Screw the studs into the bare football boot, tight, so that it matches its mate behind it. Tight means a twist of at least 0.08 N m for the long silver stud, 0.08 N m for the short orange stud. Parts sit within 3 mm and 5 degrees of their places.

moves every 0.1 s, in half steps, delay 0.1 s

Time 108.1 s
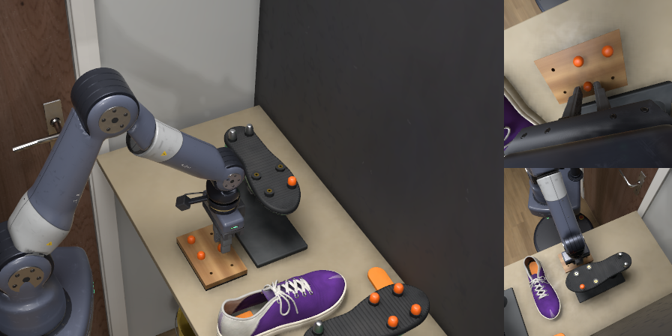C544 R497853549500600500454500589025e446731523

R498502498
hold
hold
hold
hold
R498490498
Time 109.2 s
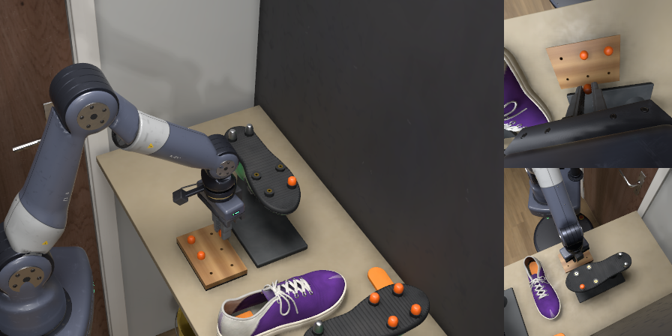C544 R498838550509600504436503577016e437725519

R507396506498400463500
R509410506489398467500
R513422507479398473500
R514428509474396478500
R518432512469396481500
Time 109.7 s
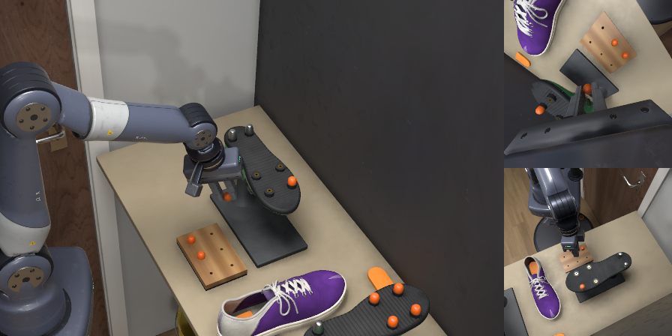C544 R500812552529594515405530494016e417717508

R521432515467394483500
R528434520468394489500
R538438525466396497500
R554450536466394505500
R568468547468400516500
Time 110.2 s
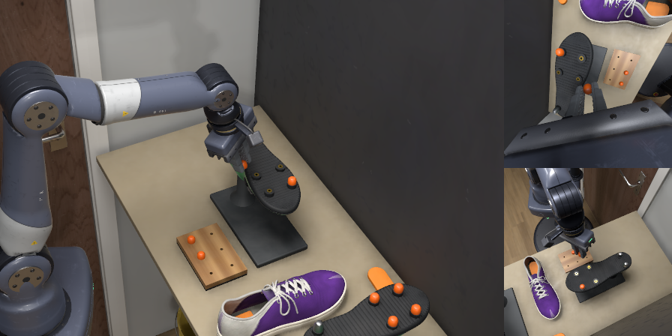C544 R508794557524596513460521411016e419718510

R576500553471412520500
R576530553476424524500
R555546538486448517500
R534544524494468509500
R514526509500484502500
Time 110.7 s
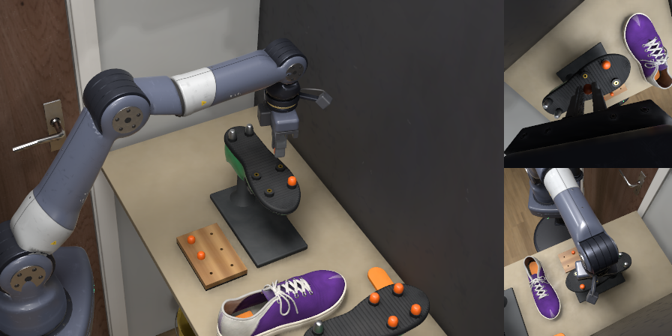C544 R526800571501600500526500403016e451736528

R503514503500494500500
R498504498500498500500
hold
R498498498
hold
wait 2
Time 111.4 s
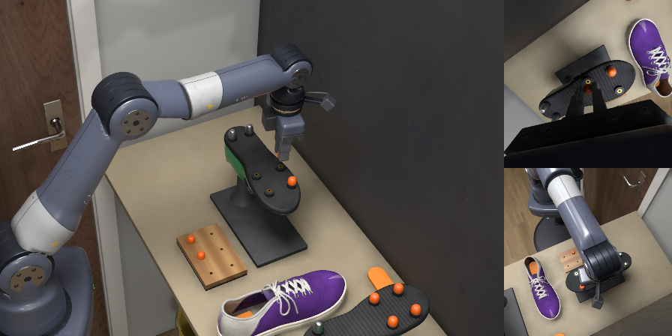C544 R527802571500600500529500404016e453737529

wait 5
R498506498
R497514497
R497520497
R497520497
R498520498
R498516498
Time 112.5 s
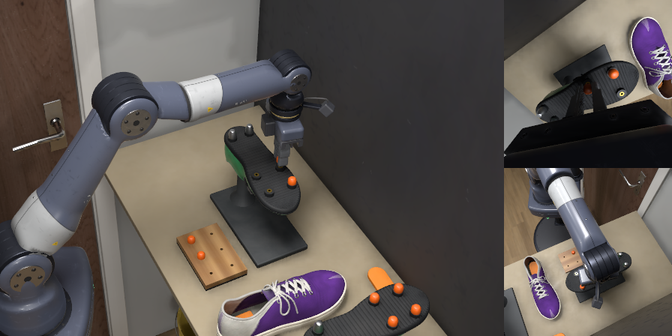C544 R527806571500600500529500404016e453737529

R498508498
R498502498500508500500
R498500498500546500500
R498500498500588500500
R498500498500608500500
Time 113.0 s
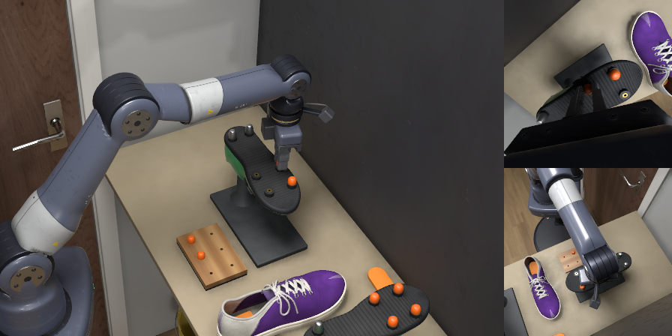C544 R527809571500600500515500401016e453737529

R498500498500610500500
R498500498500610500500
R498500498500612500500
R498500498500612500500
R498500498500612500500
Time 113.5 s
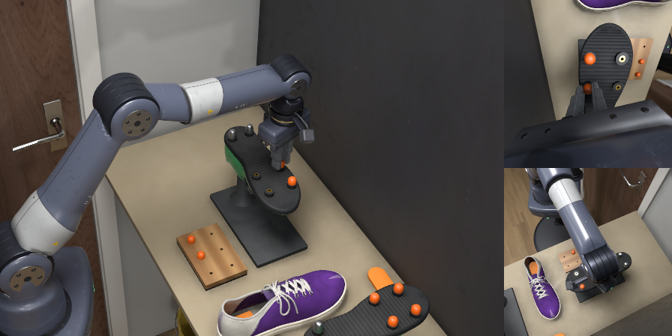C544 R527809571500600500424500435016e453737529

R498500498500610500500
R498500498500612500500
R498500498500612500500
R498500498500612500500
R498500498500612500500
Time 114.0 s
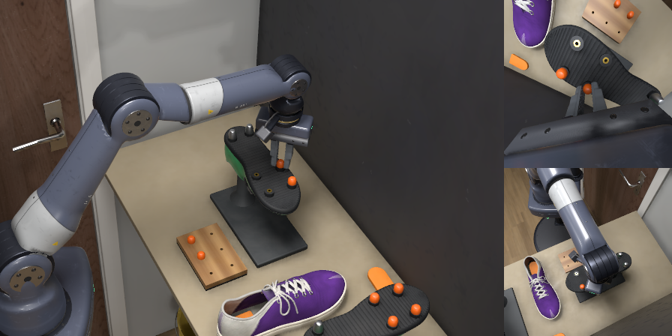C544 R527809571500600500406500534016e453737529

R498500498500612500500
R498500498500610500500
R498500498500610500500
R498500498502610500500
R498500498502612500500
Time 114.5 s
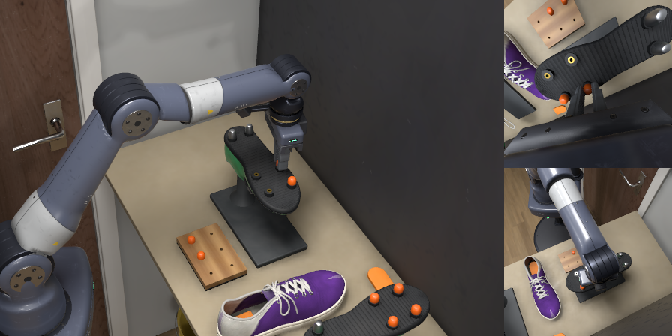C544 R527809571500600500481500598016e453737529

R498500498500612500500
R498500498500612500500
R498500498500612500500
R498500498500610500500
R498498498500612500500
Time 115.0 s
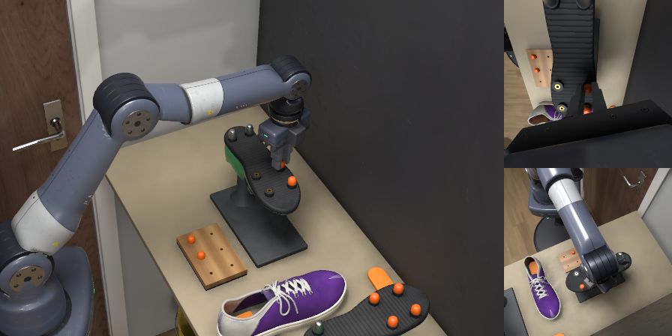C544 R527809571500600500576500565016e453737529

R498498498500614500500
R498498498500612500500
R498498498500612500500
R498498498500612500500
R498498498500604500500
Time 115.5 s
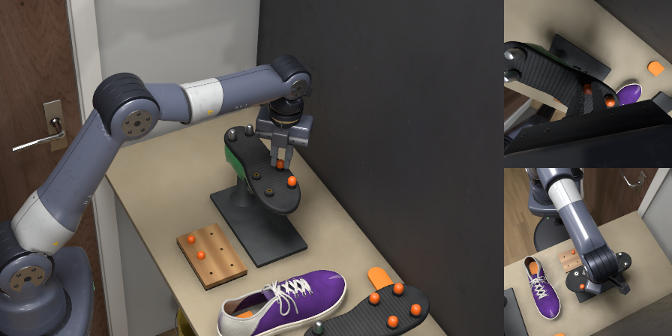C544 R527809571500600500595500468016e453737529

R498498498500566500500
hold
R498498498500504500500
hold
R498498498500500500510
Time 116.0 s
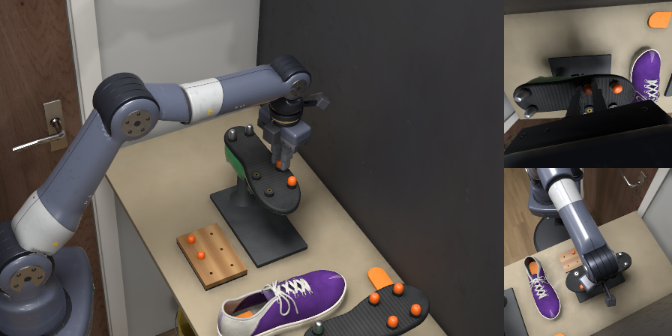C544 R527809571500600500567500426016e453737529

R498498498500500500509
R498498498500494500500
R498498498500452500500
R498500498500406500500
R497500497500386500500
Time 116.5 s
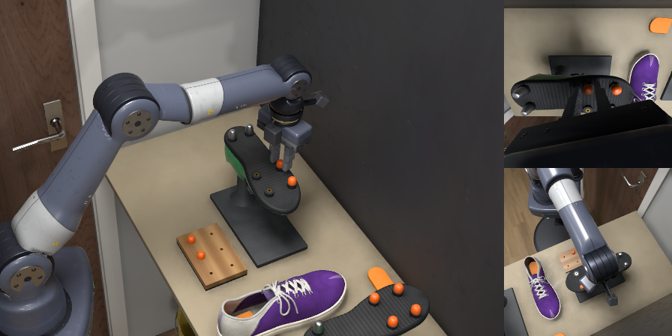C544 R527809571500600500577500437025e453737529

R497498497500380498500
R498496498500380498500
R498498498500380500500
R498500498500378502500
R498498498500380500500
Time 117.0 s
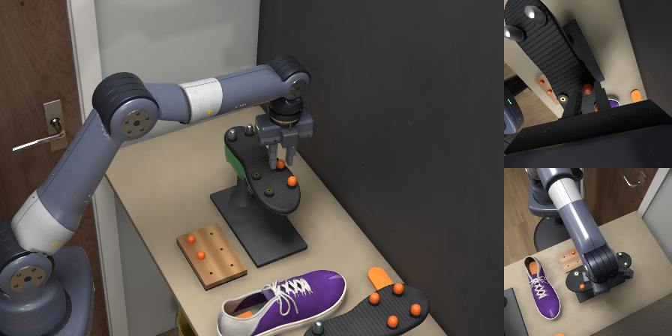C544 R527809571501600500592499540025e453737529

R498498498500380500500
R497498497500380500500
R498498498500380500500
R498498498500380500500
R498498498500380500500
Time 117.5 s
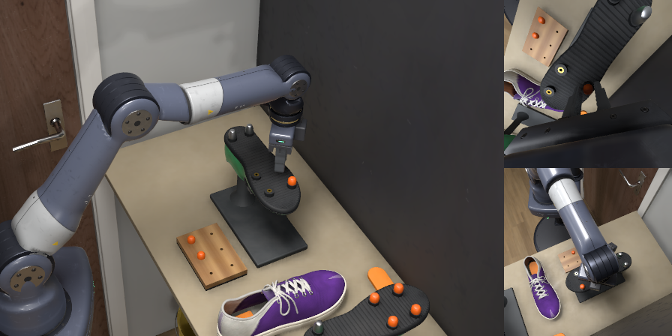C544 R527809571501600500504500600025e453737529

R498498498500380500500
R498498498500380500500
R498498498500378500500
R497498497500382500500
R497498497500380500500
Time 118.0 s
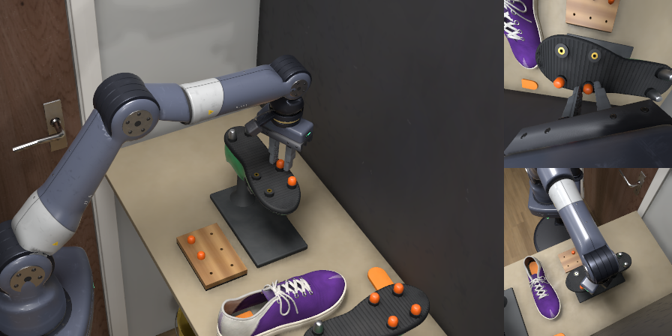C544 R527809571500600500411500546025e453737529

R498498498500382500500
R498498498500380500500
R498498498500378500500
R498498498500386498475
R498498500500428498500
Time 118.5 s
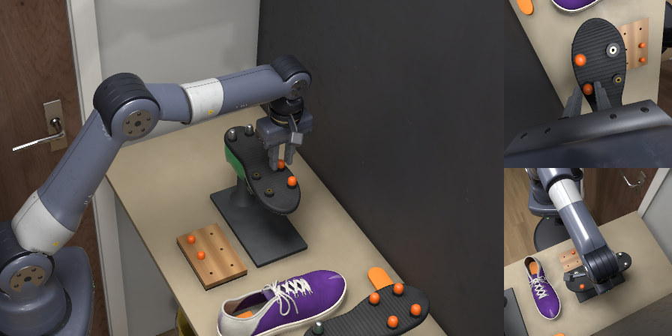C544 R527809571500600500419500441025e453737529

R498498500500480500500
R498498498502544500500
R498498498502594500500
R498498498500616500500
R498498498500618500500
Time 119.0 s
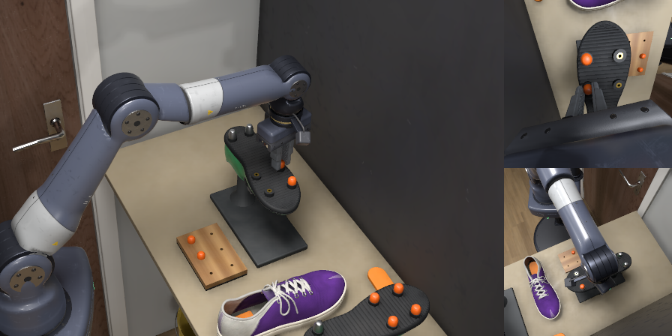C544 R527809571501600500417501444017e453737529

R498498500500622500500
R498498500500620500500
R498498500502622500500
R498498498502618500500
R498498498500620500500
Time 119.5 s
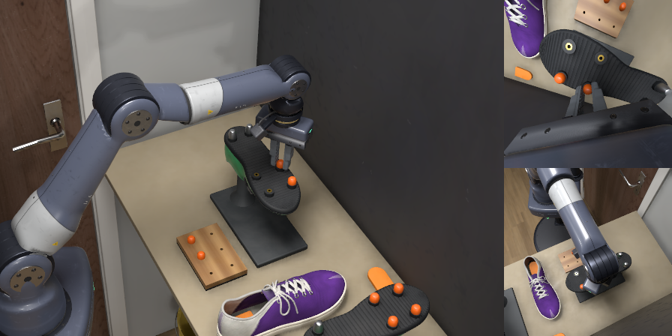C544 R527809571501600500413500550017e453737529

R498498498500622500500
R498498498500622500500
R498498498500622500500
R498498498500620500500
R498498498500620500500
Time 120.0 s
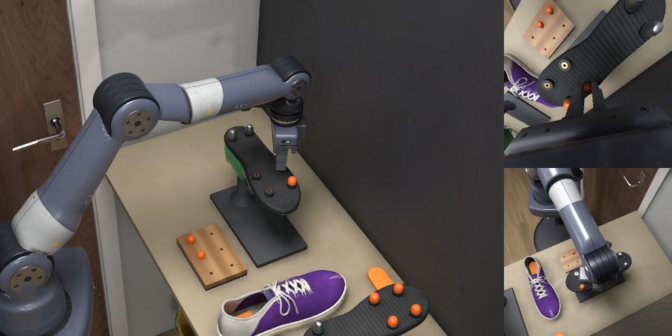C544 R527809571500600500507500600017e453737529

R498498498500620498500
R498498498500620498500
R498498498500620500500
R498498498500622500500
R498498498500620500500
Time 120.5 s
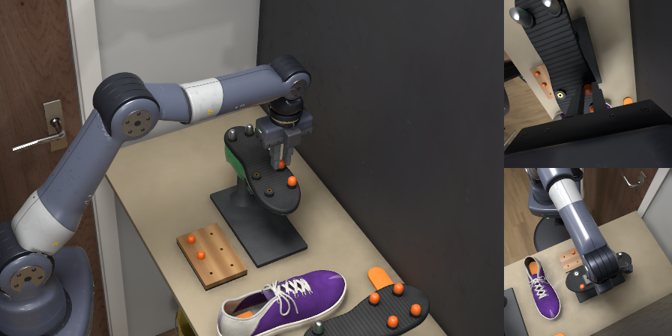C544 R527809571500600500593500537017e453737529

R498498498500618500500
R498498498500620498500
R498498498500612500500
R498498498500572500500
R498498498500526498500
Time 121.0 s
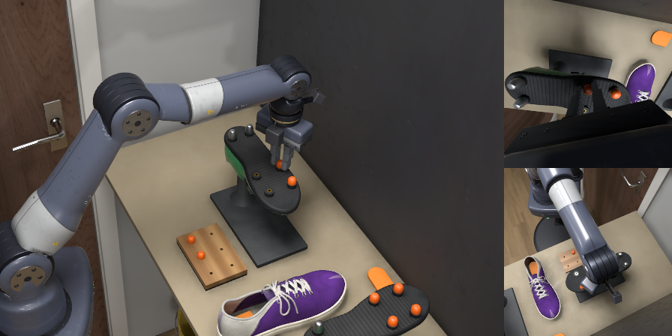C544 R527809571500600500575500434017e453738529

hold
hold
R498498498500500500510
R497498497500494500508
R497498497500452500500
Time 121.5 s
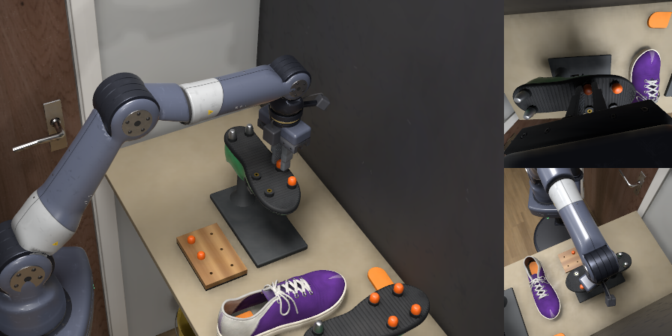C544 R527809571500600500567500426017e453737529

R498498498500406500500
R498498498500386500500
R498498498500380500500
R498498498500380500500
R498498498500378500500
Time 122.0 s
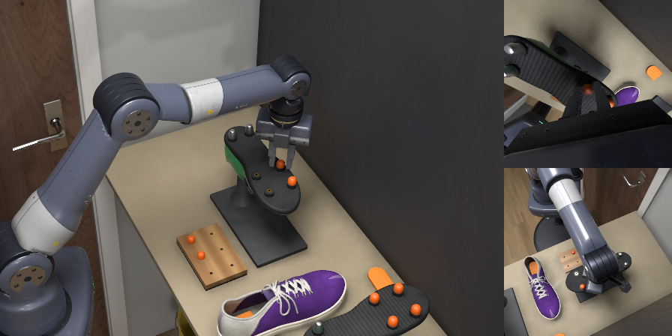C544 R527809571500600500600500496025e453737529

R498498498500380500500
R498498498502380500500
R498498498502380500500
R498498498500380500500
R497498497500380500500
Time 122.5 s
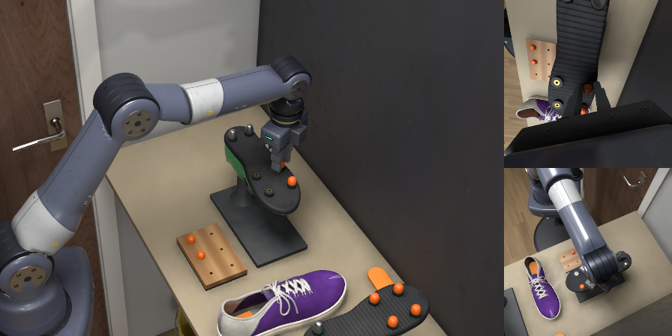C544 R527809571500600500547500588025e453737529

R497500497500380500500
R498498498500380498500
R498498498500380498500
R498498498500380500500
R498498498500380500500
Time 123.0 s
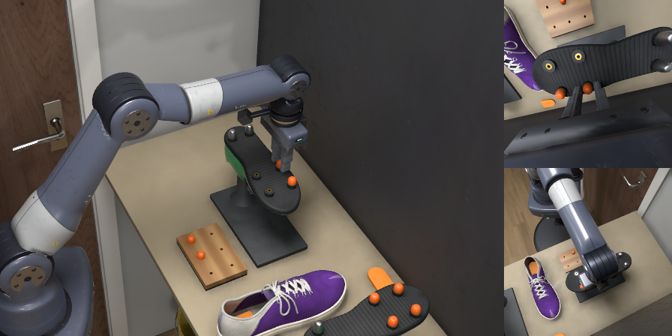C544 R527809571501600500440500580025e453737529

R498498498500378500500
R497498497500380500500
R498498498500380500500
R498498498500382498500
R498498498500378498500
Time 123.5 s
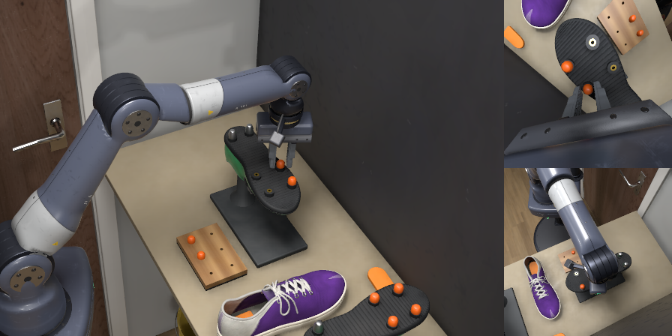C544 R527809571500600500402500481025e453737529

R497498497500388500475
R498498498500428500500
R498498498500480500500
R498498498500544500500
R498498498500594500500
